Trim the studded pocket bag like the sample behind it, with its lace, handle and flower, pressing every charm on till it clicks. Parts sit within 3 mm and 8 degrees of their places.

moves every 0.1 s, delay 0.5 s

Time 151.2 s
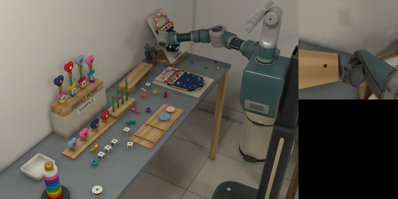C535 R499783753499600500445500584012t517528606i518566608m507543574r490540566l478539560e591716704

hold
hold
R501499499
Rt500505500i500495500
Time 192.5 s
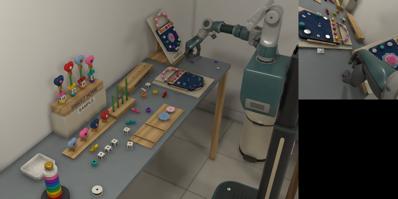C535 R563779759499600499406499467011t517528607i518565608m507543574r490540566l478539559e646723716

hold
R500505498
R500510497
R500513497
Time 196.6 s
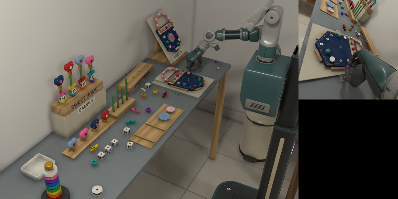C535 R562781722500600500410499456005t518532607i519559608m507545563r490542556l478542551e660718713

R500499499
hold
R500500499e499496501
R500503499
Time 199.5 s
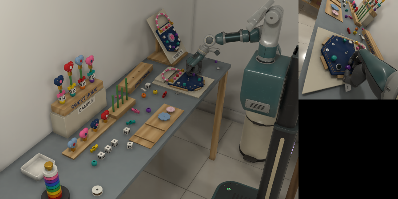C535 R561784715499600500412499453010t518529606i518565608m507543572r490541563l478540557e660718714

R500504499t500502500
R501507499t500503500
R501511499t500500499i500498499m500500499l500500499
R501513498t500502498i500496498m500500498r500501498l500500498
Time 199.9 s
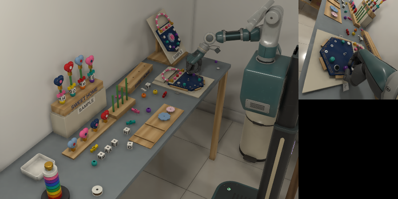C535 R561780716499600500412499453003t518534606i518560608m507544575r490540566l479539560e661717714

R501517498500500499500t500502499i500496499m500500497
R501518499m500500497r500500497l500501498
Rr500500498
R501517499
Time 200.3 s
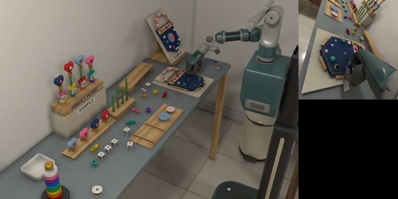C535 R561782716499600500412499453000t518535606i519557607m507544575r490540566l479539560e660718714

hold
hold
R501507498t500501501i500498501
R502498499t500499500i500499500
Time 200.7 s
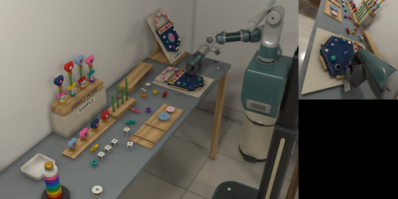C535 R561783716498600500412498453001t518535604i519557605m507544571r490540563l479540557e660718714

R506492502i500501500
R513488507t500498500i500502500
R525489514t500495502i499507501m500500501r500500501l500500501
R535494521t500494502i499507502m500500502r500500502
R540497527l500500501
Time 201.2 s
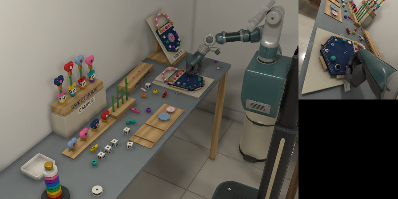C535 R561783716499600500412499453000t517535604i519557605m507544571r490541563l478540557e660718714

R541499528t500498501m499500502r500500502l500500501
R541499528i499501501
R540500528
R538501526i500501500m500500501l501499501
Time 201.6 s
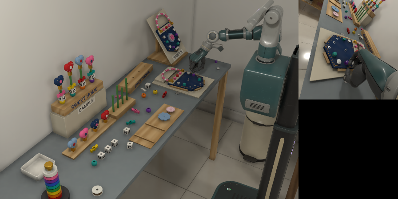C535 R568780720499600500412499453006t517531605i518562606m507544571r490541563l478540558e664715712

R534502523
R528503518
R522505514
R514507508
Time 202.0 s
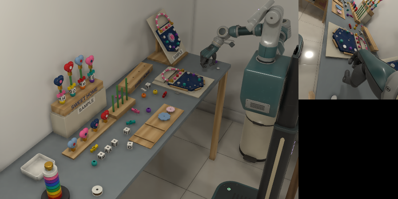C535 R586779732499600500412499453011t517528606i517565608m506544573r490541566l478540559e674709709

R507508504
R502506500
hold
hold
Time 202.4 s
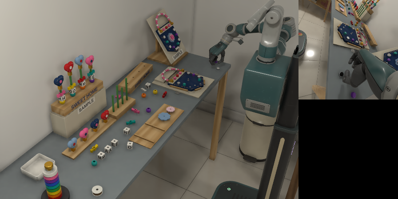C535 R599781742499600500412499453012t517528606i518566608m506544574r490541566l479539560e678705706

hold
R500505499
R500510499
R500513499499500500500
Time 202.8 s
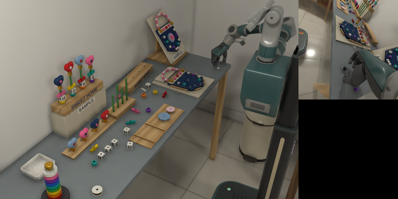C535 R602783744499600500412499453012t517528606i518566608m506544574r490541566l479539560e679705706

R500512499
R500509499
R500506499
hold
hold
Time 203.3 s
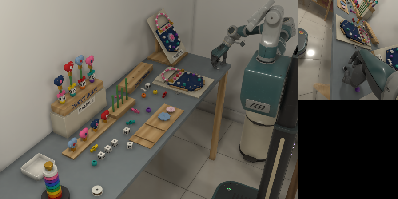C535 R602786743499600500412499453012t517528606i518566608m506544574r490541566l479539560e678706707

hold
Rt500505500i500495500
hold
Ri500495500
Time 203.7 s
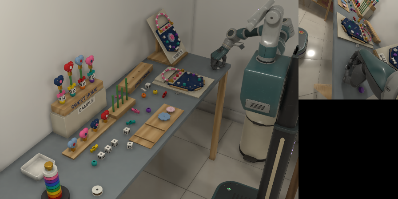C535 R602790744499600499412499453012t517528606i518566608m506544574r490541566l479539560e676707707

Ri500495500
Rt500499499i500498499
Rt501501499i501497498m500500498r500500498l500501498
Rm500500497r500500497l500500497
Rt500504499i500496499m500500497
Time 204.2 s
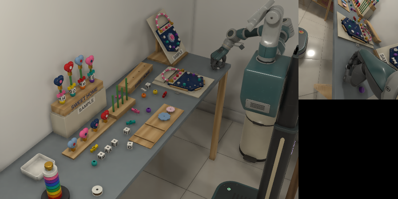C535 R602790744499600499412499453007t517532606i518563608m506544574r490541566l479539560e676707707

R501500498i500496499m500500497r500500497l500500498
Rm500500497l500501498
R500497499m500500497r500501498
R500490499r499501498l500501499
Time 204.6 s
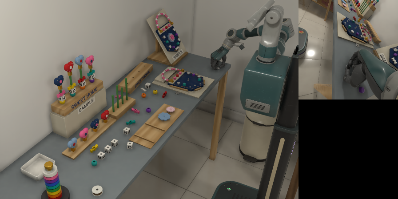C535 R602790744499600499412499453006t517531606i518561608m506544574r490541566l479539560e676707707

R498482495500499500500
R494474490501498500500t501505498i501494498m500500498r500501498l500500499
R486473481501495500500t501506497i501494497r500501498l500500498
R477477470500492500500t501507497i501493497m500500497r500501498l500501498
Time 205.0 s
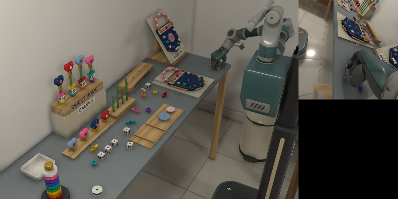C535 R602790744499600499412499453005t517532606i518561608m506544569r490540562l479540556e676707707

R470484461499490500500
R466491456500489500500m500501498r500501498l501501498
R465496454500489500500
R464499454500489500500
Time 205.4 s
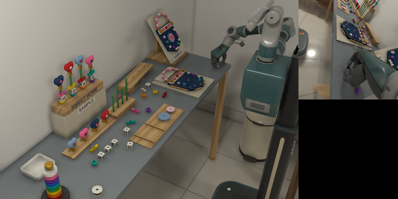C535 R601784742499600499412499452005t517532607i518561608m506544567r490542560l478541555e678705706

R464499454500489500500
R464499454500489500500
R466499455499489500500e469516510
R467500456499489501500e467516508
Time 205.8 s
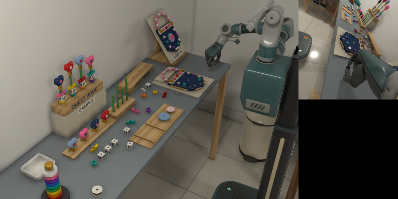C535 R589776728499600499420499440005t518532607i518561608m506544564r490543557l478542552e676707707

R469500459500490501500
R473503463500491500500
R477503470500493500500
R482505476500494501500
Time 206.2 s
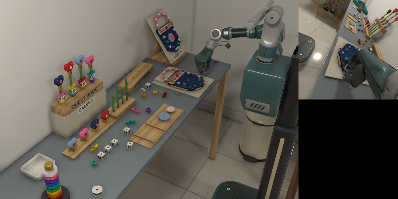C535 R573776709500600499430499428006t518532607i518560608m506545564r490543556l479542551e666714712

R488507483500496501500
R494509490
R498508496500499500500
R500504498
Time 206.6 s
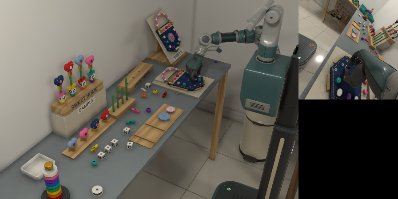C535 R559777692500600499442499419006t518532607i518560608m506545564r490543556l479542551e652721715

hold
hold
R500502499
R499506499
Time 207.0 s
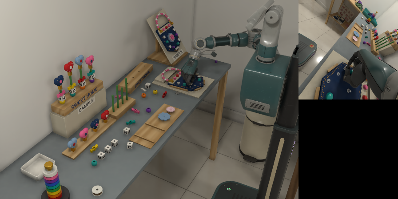C535 R553780685499600499447499415006t518532607i518560608m506545564r490543556l479542551e645725715

R499507499
R500506499
R501504499501500500500
R500502499
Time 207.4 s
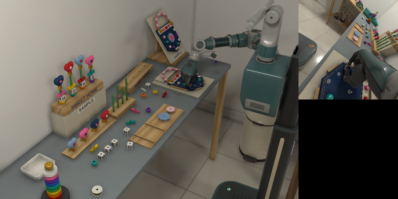C535 R553781685499600499448499415006t518532607i518560608m506545564r490543556l479542551e645726715

R500502499
hold
hold
R500500499
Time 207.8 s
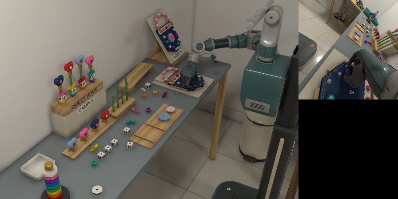C535 R553783685500600499448499415006t518532607i518561608m506545564r490543556l479542551e644727715

hold
hold
hold
hold
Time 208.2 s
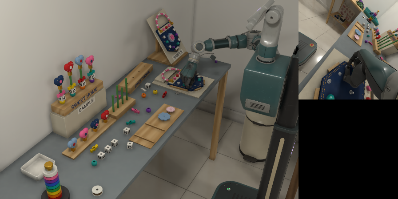C535 R553784685500600499448499415006t518532606i518561608m506545564r490543556l479542551e644727715

hold
hold
hold
Rt500505498i501495497m500500499
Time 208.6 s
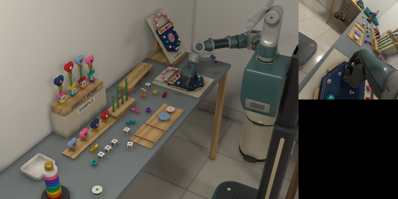C535 R553784685500600499448499415006t518532607i518561608m506545564r490543556l479542551e644727715

Rt500501499i500498499m500500499
R501501499t500499500i500501500m500500501
Rt500498500i500502500m500500501
Rt500497500i500502500
Rt500497500i500503500
Ri499504500m500499502r500499502l500499501
Rm500499505
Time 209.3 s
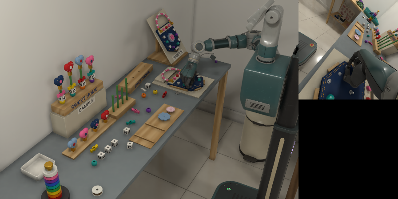C535 R553784685500600499448499415006t518532606i518561608m506545563r490543556l479542551e644727715

Ri500501499m500499507r500497504l500498505
Rm500500506r500498506l500499504
R500497499t500503500i501496500m500500506r500499507l501499506
R500493499t500505500i500495500
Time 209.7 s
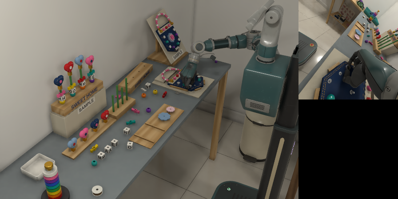C535 R553784685500600499448499415010t518529606i518563608m506545564r490543556l479542551e644727715

R500490499i500495500m500500502
R500493499i500495500l500500501
Ri501495500
R500500499t500502500
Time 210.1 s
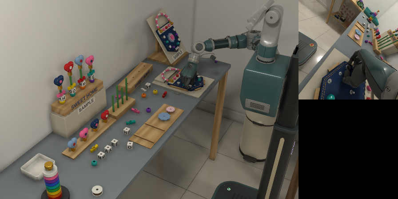C535 R553784685500600499448499415011t518528606i518566608m506544571r490540561l478540555e644727715

R500501499t500503500i500498500
R501503498t500503500
R501506498t500500499i500498499
R501510499t500504497i501494497m500500497r500500498l500500498
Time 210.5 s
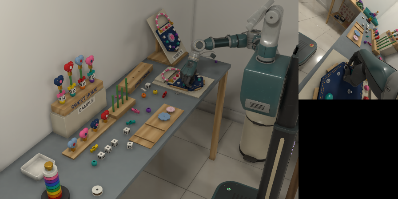C535 R553781685500600499448499415004t518533606i518560608m506543574r490540566l479539559e644726715

R500513499t500499500i500499500m500501500r499500500l501500500
R501515500t500503499i500498499m500500499r500500499l500500499
R501517500t501504499i500497500m500500497r500500497l500500498
R502517500t501504500l501500497
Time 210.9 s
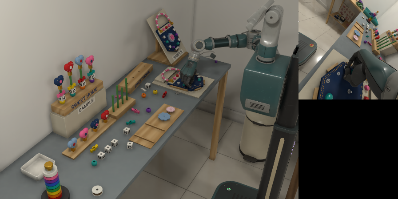C535 R552781685500600499448499415000t518535606i519557608m506543574r490540566l479539559e644727715

Rt501505500i500496501m500500497r500500497
Rt501505500i500496501m500500497r500500497l501501498
Rm500500497l500500498
R502513501l500500498
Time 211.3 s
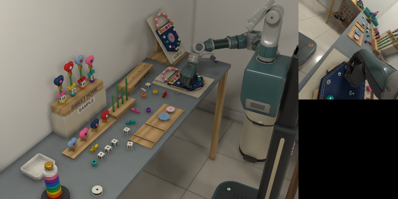C535 R552784685499600499448499415000t517539603i520552604m506544573r490540565l479539559e643728715

R502504501t501502502i500499503m500500501r500500501l501500500
R503495502t501496504i499506505m500501503r500501504l500500504
R506488508500501499500t500489505i498513504m500500504r500500504l500499503
R511483515500503500500t500488504i498513503m500501504r500499503
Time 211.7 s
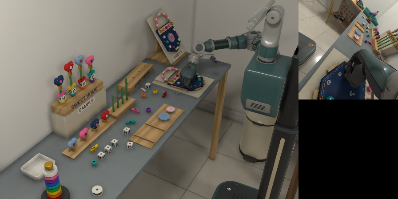C535 R552785685498600499447498415000t517540601i520552602m507544568r490540561l479540555e643728715

R519486527500506500500m500500502r500500502l500500502
R525492539501508500500t500497499i500502500m500499503r500500502l500500502
R529497546500509500500t500499499
R529499547500509500500l500500501
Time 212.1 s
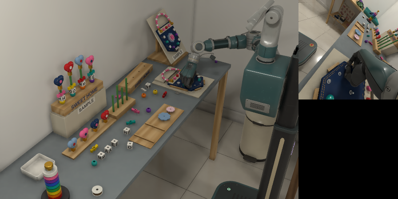C535 R553783686500600499448499415000t518538604i519555606m507544569r490540563l479539556e644728715

R529499547500509500500
R529499547500509500500
R529500547500509500500
R529500547501509500500
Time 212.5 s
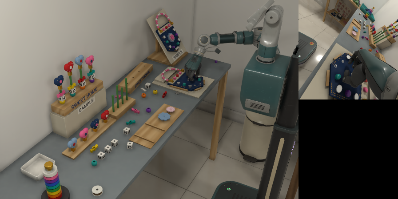C535 R561779699500600499440499420011t518528607i518566608m507543573r490540566l479539559e653723715

R529500548501509500500
R529499548501509500500
R529499547500509499500
R529500546500509499500
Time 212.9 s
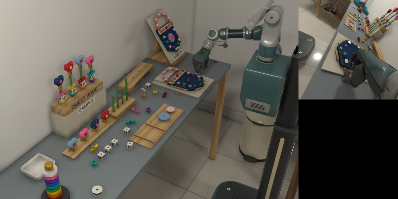C535 R574779719499600499430498429011t518528606i518566608m507543574r490540566l478539559e664716713

R527501544501509500500
R525502541501508500500
R521503534500507500500
R516505526500505500500
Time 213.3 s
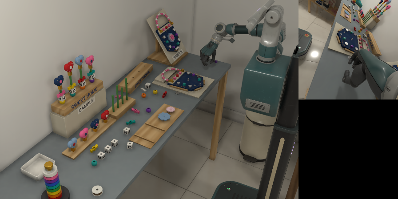C535 R587779740499600499421499439011t518528606i518566608m507543574r490540566l478539559e669713711

R510507516501503499500
R505508507
R503505501
hold
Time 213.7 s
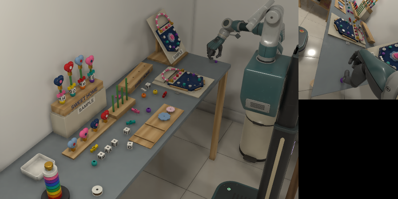C535 R597780757499600499414499448011t518528606i518566608m507543574r490540566l478539559e668714711

hold
hold
R499505498500501501500
R499510497e496502502
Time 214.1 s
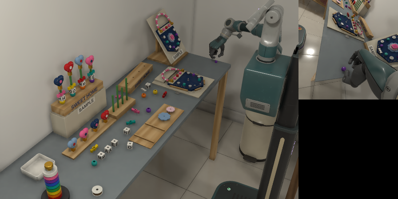C535 R602783765499600499412499453011t518528606i518566608m507543574r490540566l478539559e665717712

R499513497
R499511498
R500509498
R501506499
hold
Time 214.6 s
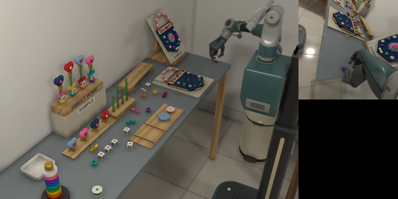C535 R602784765499600499412499453011t518528606i518566608m507543574r490540566l478539559e665717712

R500500498
R500499498
Rt500505500i500495500
hold
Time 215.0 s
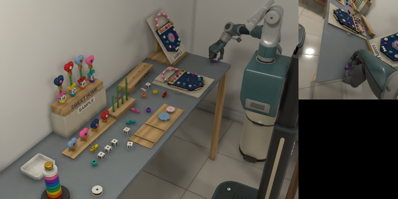C535 R602789764499600499412499453011t518528606i518566608m507543574r490540566l478539559e664718713

Ri500495500
Rt500502500i501495500
Rt500498500i500499500
Rt500500498i500498498m500500499r500501499l501500499
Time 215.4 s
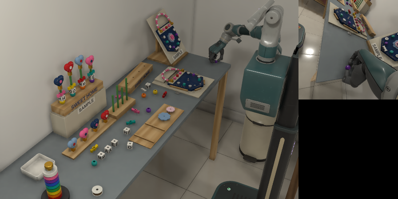C535 R602790764499600499412499453011t518528606i518566608m507543574r490540566l478539559e663718713

Rt500503497i500496497m500500497r500500497l501500497
Ri501496498
Rt501505498i501495498m500500497r500500497l501500497
Rt500503499i501496499m500500497r500500497l501500497
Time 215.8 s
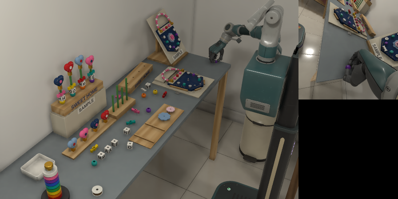C535 R602790764499600499412499453004t518532607i518560608m507543574r490540566l478539559e663718713

Rt499501500i500497499m500500497
Rm500500497r499501498l500501499
R500496498t500501499
R500490498m500501499
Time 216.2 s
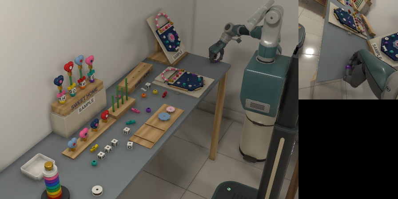C535 R602790764499600499412499453004t518532606i518560607m507543572r491540564l479539557e663718713

R499481495500499500500
R496474490500497500500
R491473479500494500500
R484477467500490500500
